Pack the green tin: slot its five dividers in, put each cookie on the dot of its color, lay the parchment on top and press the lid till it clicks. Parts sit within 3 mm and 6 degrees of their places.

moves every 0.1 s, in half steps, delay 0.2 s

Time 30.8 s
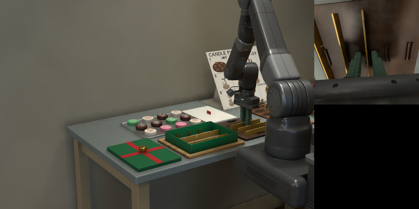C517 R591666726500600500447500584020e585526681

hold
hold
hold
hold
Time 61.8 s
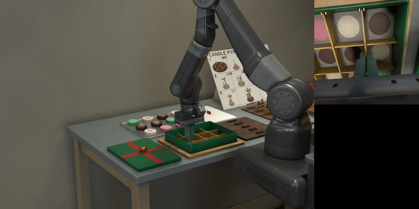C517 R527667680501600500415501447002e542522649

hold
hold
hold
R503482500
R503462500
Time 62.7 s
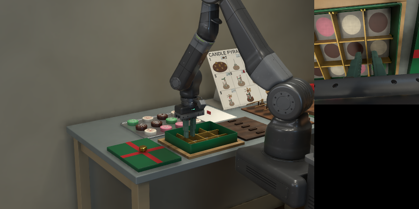C517 R527658680500600500415500447020e548516644

R504482572500522500540
R502492597500530500519
R502498609500532500500
R504498611501532498500
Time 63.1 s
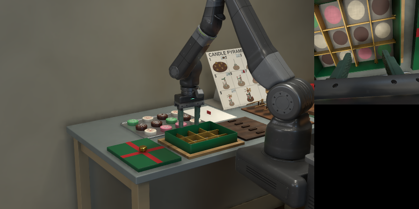C517 R528653694500600500408500460062e552516650

R504498611501532498500
R504498611502532501500
R505500609502532501500
R504498608502532501500
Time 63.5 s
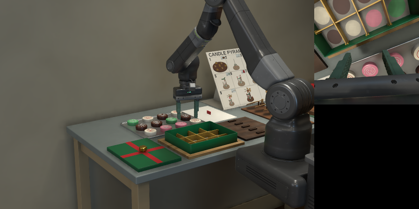C517 R528653719500600500401500483062e553524663

R502498609500532500500
R504500608500532500500
R503506602503532500500
R503512589503528500500
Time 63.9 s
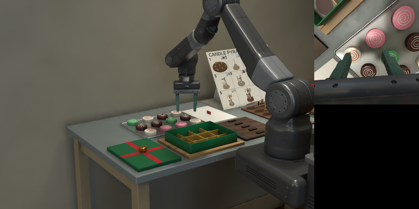C517 R528653742500600499400500507062e554535676

R501520560502518501500
R502526530502508501500
R501524508
R502520501
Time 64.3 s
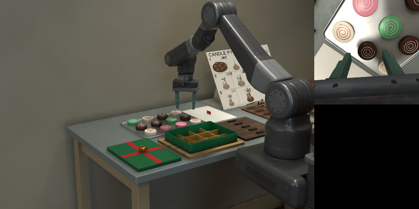C517 R529657756500600500402500522062e554545684

R501512498500500500500
R501504498
hold
hold
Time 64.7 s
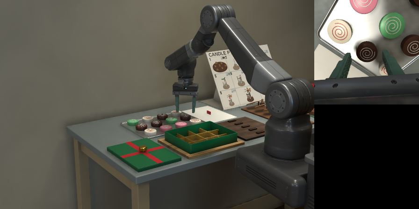C517 R529660757500600500402500522062e553547685

R500506497
R500516497
R501524496
R501526498
R501520498
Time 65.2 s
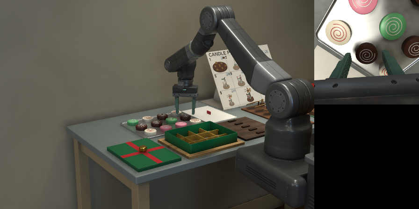C517 R529663757500600500402500522062e552549686

R501512498
hold
hold
R501498498500500500497
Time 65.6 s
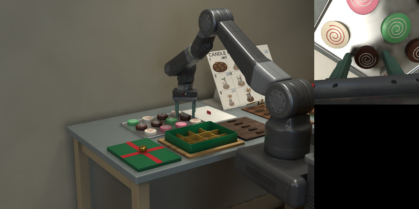C517 R529667757500600500402500522062e552551687

hold
hold
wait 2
R501498498500500500497
hold
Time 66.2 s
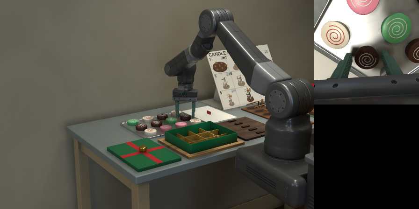C517 R529667757500600500402500522059e552551687

R501498498500500500497
hold
R501498498500500500497
hold
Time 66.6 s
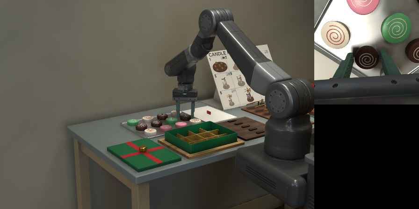C517 R529667756500600500402500522053e552551687

R501498498502500501497
hold
R501498498500500500500
hold
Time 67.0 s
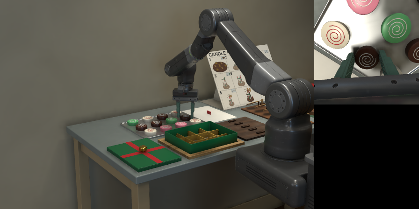C517 R529667756500600500402500522049e552550687

hold
R501468498
R501438496
R504430488
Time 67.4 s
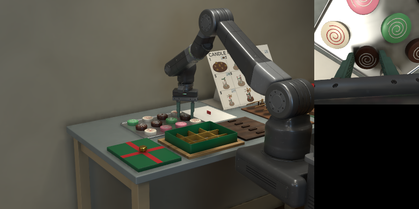C517 R529664757500600500402500522049e552549686

R511444473
R525460443
R539476413
R544488397
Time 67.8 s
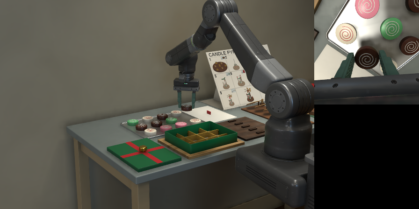C517 R531652750500600500402500522049e556538680

R544496394
R545498395
R547498397
R543502401
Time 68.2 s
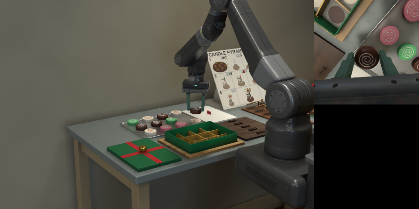C517 R541651728500600500402500522049e560524668

R538506410
R527514437
R516520464
R507526485
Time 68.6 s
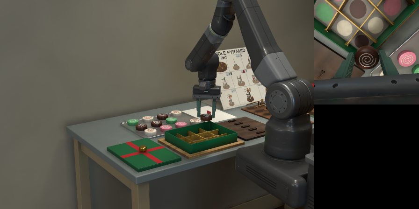C517 R548652711500600500402500522049e563517661

R503526493
R502516497
R501504498
hold
